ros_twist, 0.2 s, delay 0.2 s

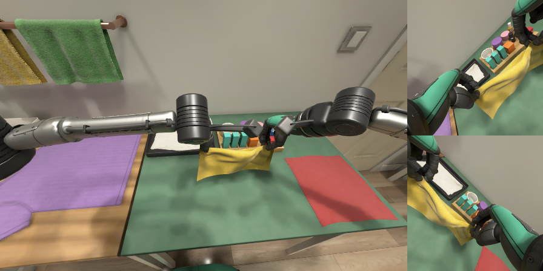R 431 -234 944, -1 1 -100, 98 18 -1, 0, tips 17 45 121, 23 59 125, 5 56 124, -10 43 56, -22 42 51. L 432 -40 942, 0 0 -100, -99 16 0, 0, tips 19 -50 120, 24 -61 126, 6 -52 123, -10 -43 56, -22 -42 51. Base. Head -5 36. Camera 150 -8 1281, 71 -7 -70, -9 -100 1

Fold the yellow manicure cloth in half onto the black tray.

right_twist: {linear: {x: 0.010, y: 0.093, z: 0.005}, angular: {x: 0.00, y: 0.00, z: 0.00}}
right_gripper: {position: 0.000}
right_thumb: {thumb_x: 0.000, thumb_y: 0.000, thumb_z: 0.000}
right_index: {index_x: 0.000, index_y: 0.000, index_z: 0.000}
right_middle: {middle_x: 0.000, middle_y: 0.000, middle_z: 0.000}
right_ring: {ring_x: 0.000, ring_y: 0.000, ring_z: 0.000}
right_little: {little_x: 0.000, little_y: 0.000, little_z: 0.000}
left_twist: {linear: {x: 0.011, y: 0.091, z: 0.004}, angular: {x: 0.00, y: 0.00, z: 0.00}}
left_gripper: {position: 0.000}
left_thumb: {thumb_x: 0.000, thumb_y: 0.000, thumb_z: 0.000}
left_index: {index_x: 0.000, index_y: 0.000, index_z: 0.000}
left_middle: {middle_x: 0.000, middle_y: 0.000, middle_z: 0.000}
left_ring: {ring_x: 0.000, ring_y: 0.000, ring_z: 0.000}
left_little: {little_x: 0.000, little_y: 0.000, little_z: 0.000}
cmd_vel: {linear: {x: 0.000, y: 0.000}, angular: {z: 0.00}}
head: {pan: 0.00, tilt: 0.00}
